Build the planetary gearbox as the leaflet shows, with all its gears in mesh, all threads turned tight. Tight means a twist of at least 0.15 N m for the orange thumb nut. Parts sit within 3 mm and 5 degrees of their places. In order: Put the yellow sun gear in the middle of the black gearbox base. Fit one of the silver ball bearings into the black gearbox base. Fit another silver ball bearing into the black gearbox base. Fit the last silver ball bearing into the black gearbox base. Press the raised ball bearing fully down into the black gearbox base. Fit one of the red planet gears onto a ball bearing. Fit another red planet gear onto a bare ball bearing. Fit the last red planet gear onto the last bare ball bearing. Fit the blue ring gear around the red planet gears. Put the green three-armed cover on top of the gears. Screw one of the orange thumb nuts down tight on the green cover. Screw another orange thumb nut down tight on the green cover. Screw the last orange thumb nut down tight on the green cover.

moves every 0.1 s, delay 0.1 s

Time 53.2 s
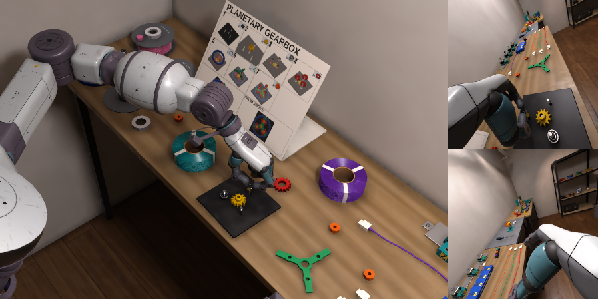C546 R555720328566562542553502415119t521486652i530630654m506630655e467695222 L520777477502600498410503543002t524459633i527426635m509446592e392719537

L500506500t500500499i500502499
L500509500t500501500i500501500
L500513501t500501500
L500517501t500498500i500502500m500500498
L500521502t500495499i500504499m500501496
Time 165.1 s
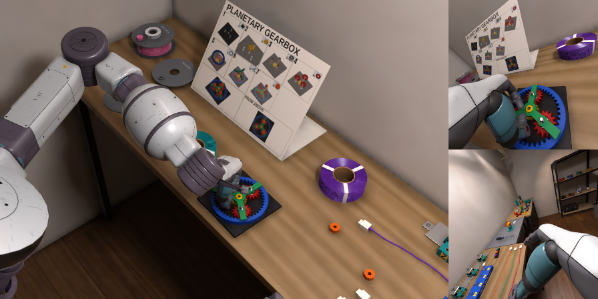C546 R555720328566562542553502415119t521486652i530630654m506630655e467697222 L506784473507600500470502404002t524458632i527428635m508444579e416711528

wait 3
Lt501497499i500503498
Lt500500501i500501500
Lt500501500i500499500
Lt500501500
Lt500501500i500499500
Lt500502500i500499500
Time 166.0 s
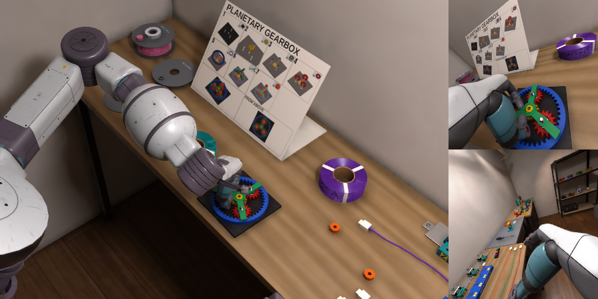C546 R555720328566562542553502415119t521486652i530630654m506630655e467697222 L506784473507600500470502404004t524460632i527427635m508444579e416712528

Lt500506501i499494500m500500501
Lt501508502i499491500m500501506
Lt501508501m500502509
Lt500507501i499495500m500502509
L500494500i500499500m500500507e500493499
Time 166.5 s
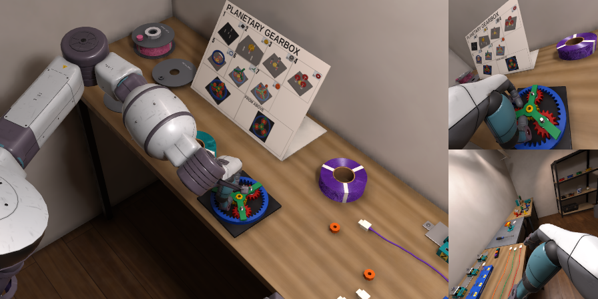C546 R555720328566562542553502415119t521486652i530630654m506630655e467697222 L506784473507600500471502404013t524466633i526419635m508445584e416712528

L500480500t500498500i500501500m500499505
L500465500t500496500m500499504
L499457500e495480498
L500463500
L500481500t500499500
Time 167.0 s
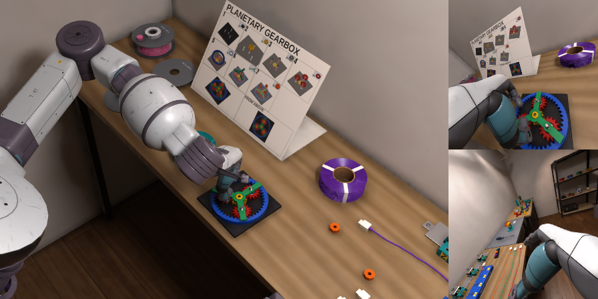C546 R555720328566562542553502415119t521486652i530630654m506630655e467696222 L506772473507600500471502404014t524466633i526418635m508445592e414705528

L500496500t500499500
hold
hold
Lt500501501i500499502m500500501
Lt500509510i499489512m499499514
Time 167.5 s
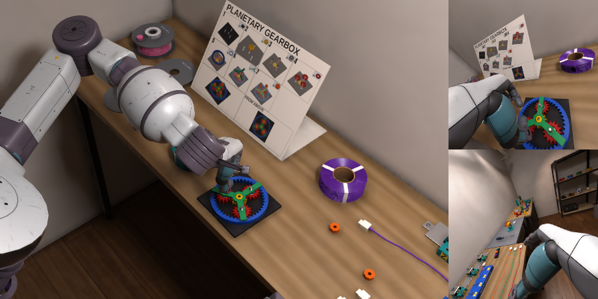C546 R555720328566562542553502415119t521486652i530630654m506630655e467696222 L506767473507600500471502404013t524465633i526418635m508445593e413703528

Lt500524519i501471520m498482542
Lt501536519i503459516m499455557
Lt498538509i507466506m501429545
Li507482499m502447521
Lt497514497i505494498m502468502
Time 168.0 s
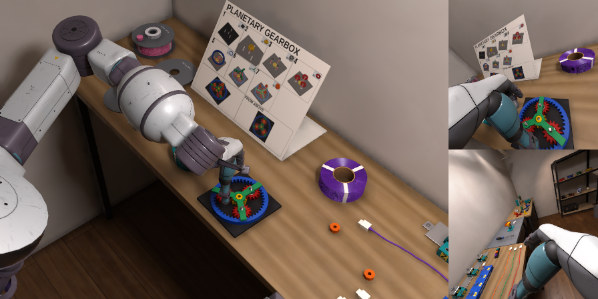C546 R555720328566562542553502415119t521486652i530630654m506630655e467696222 L506767473507600500471502404102t524505654i530374655m507392654e413703528

Lm501487499
hold
Lt500501500i501496499
hold
hold
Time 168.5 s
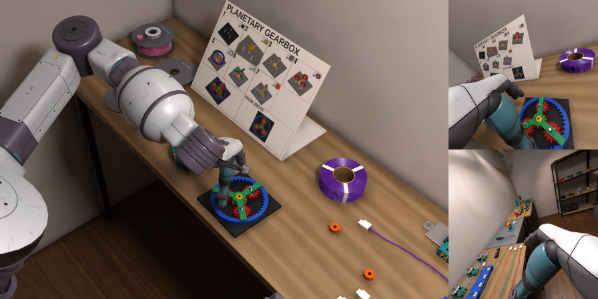C546 R555720328566562542553502415119t521486652i530630654m506630655e467696222 L506767473507600500471502404119t521514652i533374655m509370654e413703528

hold
L508500497t500497501i500503501m500503501
L516500494500499501500t500494501i500506500m500507500
L523501491t500491501i500510500m500510500
L526500490t500490501i500510500m500511500
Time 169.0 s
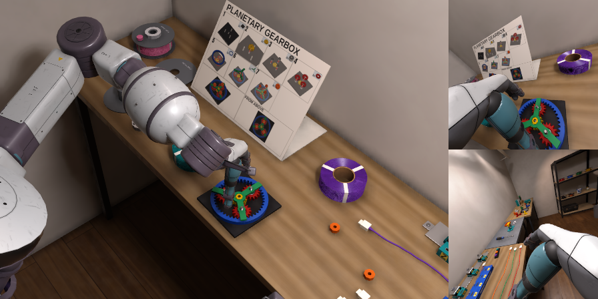C546 R555719328566562542553502415119t521486652i530630654m506630655e467696222 L511767471506600500471502404113t522510653i534377655m509375654e417703526

L530500488500500501500t500490500i500510500m500511500e527495484
L532500487t499490500i500510500m500511500
L534500487t500489500i500511500m500511500
L535500487500500500500t500489500i500510500m500511500
L535500487t500489500i500511500m500511500
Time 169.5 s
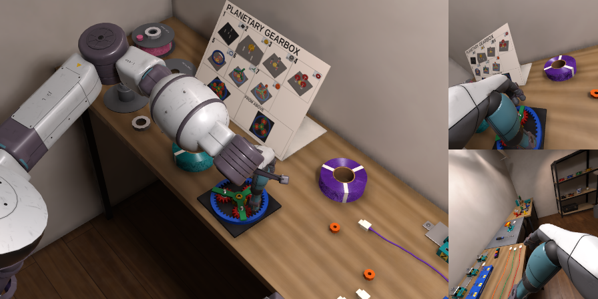C546 R555720328566562542552502415119t521486652i530630654m506630655e468696222 L527767465504600500471501404081t521494653i534393655m509392654e431702518

L534500486501499500500t500490500i500511500m500512500e528498478
L534499486501499500500t500490500i500511500m500512500e527497477
L534499486500500500500t500491500i500510500m500511500e527499476
L534500487500500501500t500491500i500505500m500504500e525502477
L535500487t500502500i500501500e524501476
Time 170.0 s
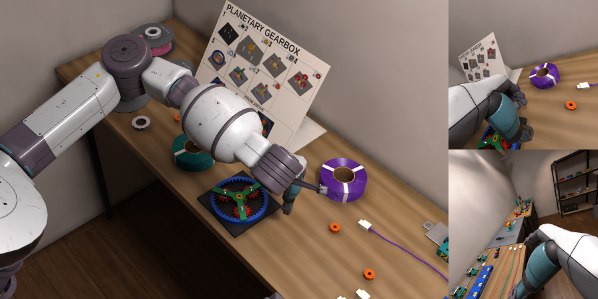C546 R555719328566562542552502415119t521486652i530630654m506630655e468696222 L545767458503600500472501404049t521479653i533409655m509410654e446702506

R500501500 L534502487t500498499i500503499m500502499e525502474
L534501487500500500500t500500499i500502500m500501500e523501474
L534503487t500495500m500502500
L533507487500499500500t500496500
L529511488t500497500i500502500
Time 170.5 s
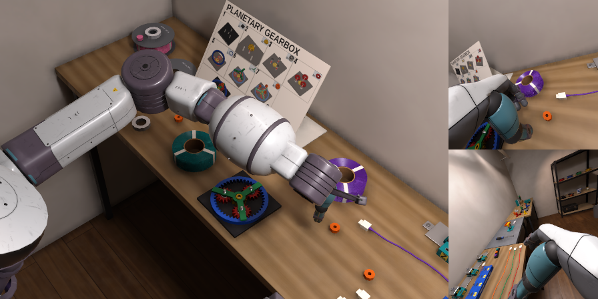C546 R555720328566562542552502415119t521486652i530630654m506630655e468696222 L563768451501600500473500404043t522475653i533412655m509411654e459703493

L524514491t500493499i500504499m500504499
L516518494501500500500t500499500i500499500m501500500
L510518497i500498500
L504517498500500500500m500498501e504505495
L501514500e501503499
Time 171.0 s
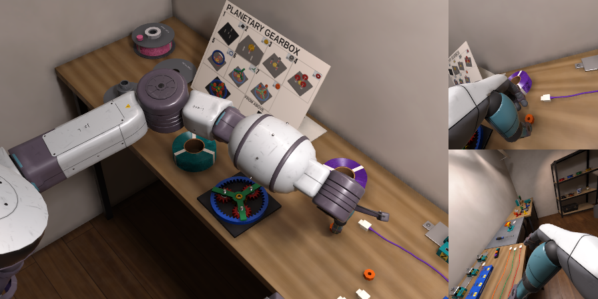C546 R555720328566562542553502415119t521486652i530630654m506630655e467696222 L572776448500600501474501404039t522472653i533412655m510412654e468709483

L500508500e499502501
Le500504501
L500500500
hold
hold
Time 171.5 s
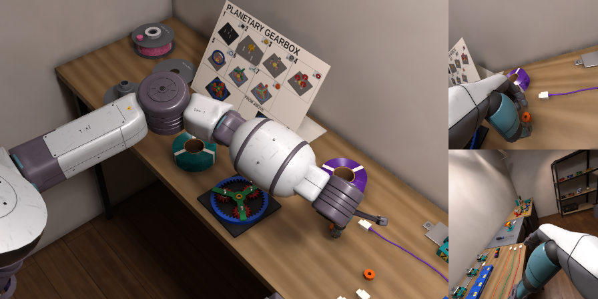C546 R555720328566562542553502415119t521486652i530630654m506630655e467696222 L572779448500600501474501404040t521472653i534412655m509411655e468710482

hold
L500500501
L499502502
L498503503
L498505502
L499505501
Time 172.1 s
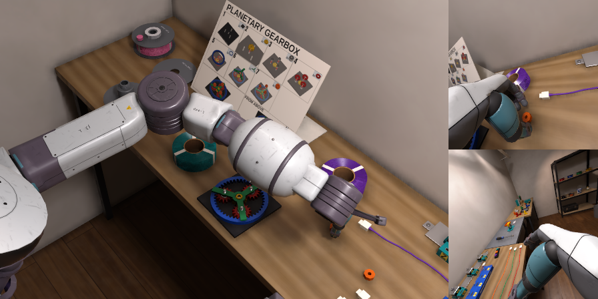C546 R555720328566562542553502415119t521486652i530630654m506630655e467696222 L572780449500600501474501404040t521472653i534412655m509411655e468711483

L500506500
L501506500
L500507500
L500506500
L500505500
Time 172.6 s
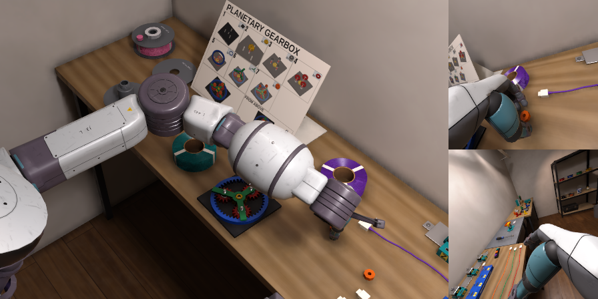C546 R555720328566562542553502415119t521486652i530630654m506630655e467696222 L572783449500600501474501404040t521472653i534412655m509411655e468712483

L500504500
hold
L500500500
hold
hold
Lt500500501
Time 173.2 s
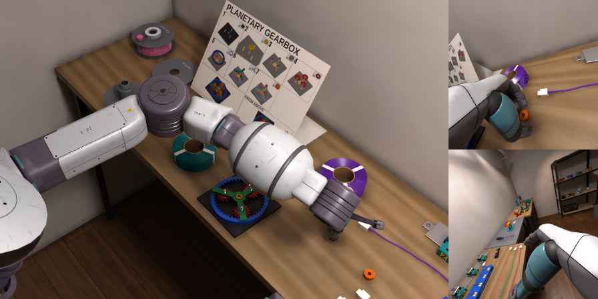C546 R555720328566562542553502415119t521486652i530630654m506630655e467696222 L572784449500600500474500404040t522472653i534412655m509411655e468713484

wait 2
Lt500497500i500503500m500504500
Lt500494500i500507500m500507500
Lt500491500i500510500m500510500
Lt500494500i500505500m500506500
Lt500494500i500505500m500506500
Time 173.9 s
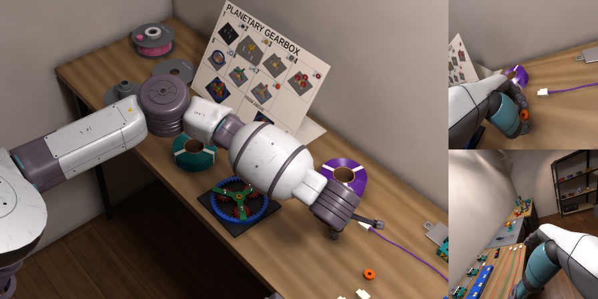C546 R555720328566562542553502415119t521486652i530630654m506630655e467696222 L572784448500600500474500404027t522466654i534419655m509419655e468713484

Lt500499500i500501500m500501500
Lt500495498i500503499m500502499
Lt500490497i500505499m500504498
L500497500t501487497i499507499m500506498
L500487500m500506498
L496477502500497500500i499506498
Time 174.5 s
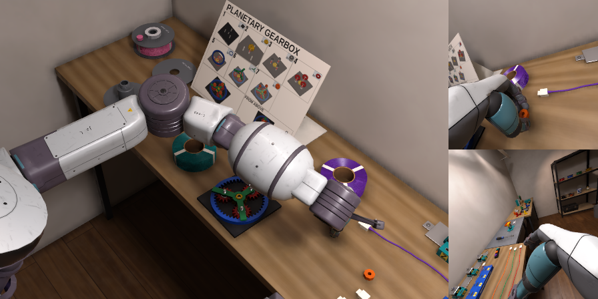C546 R555720328566562542553502415119t521486652i530630654m506630655e467696222 L572784449500600501474500404017t522461653i534423655m509424654e468713484

L487471506500490500500
L476473512500485500500e490483510
Re500500500 L465480519500483500500e484473516
L457488524500483500500e478463519
L453495526500483501500e475459518
